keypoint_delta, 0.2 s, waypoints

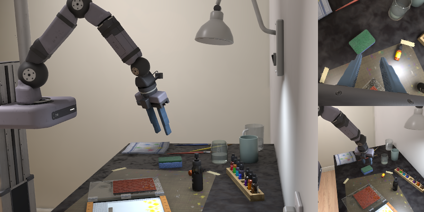R -2 355 1687, 26 93 28, 71 2 -70, 45. Camera 524, -1 15 99, 100 5 0

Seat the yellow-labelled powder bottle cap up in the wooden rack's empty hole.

R535530482505502496499502490
